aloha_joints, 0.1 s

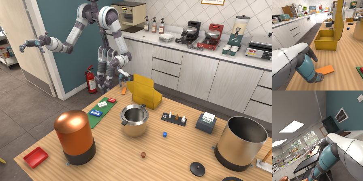R joints 52 4 -29 91 17 -36 72, 866 149 480, 41 87 -27, 88 -31 35, 119, tips 21 -14 152, 30 130 154, 6 130 155. L joints -6 12 33 119 -20 -91 97, 340 664 64, 35 21 -91, 50 -86 -1, 34, tips 22 -20 153, 22 -95 155, 8 -54 93. Torso joints 555. Base. Camera 1383 1617 1000, -64 -50 -58, -61 79 0
[-0.104, 0.211, 0.576, 2.079, -0.351, -1.595, 1.699, 0.29, 0.022, -0.020, 0.153, 0.022, -0.095, 0.155, 0.008, -0.054, 0.093, 0.910, 0.069, -0.506, 1.583, 0.295, -0.622, 1.258, 1.00, 0.021, -0.014, 0.152, 0.030, 0.130, 0.154, 0.006, 0.130, 0.155, 0.555, 0.000, 0.000, 0.000]

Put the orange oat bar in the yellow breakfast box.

[-0.099, 0.207, 0.571, 2.053, -0.354, -1.577, 1.704, 0.24, 0.022, -0.022, 0.152, 0.022, -0.091, 0.154, 0.008, -0.054, 0.091, 0.907, 0.069, -0.506, 1.582, 0.295, -0.621, 1.258, 1.00, 0.021, -0.014, 0.152, 0.030, 0.130, 0.154, 0.006, 0.130, 0.155, 0.556, 0.000, 0.000, 0.000]
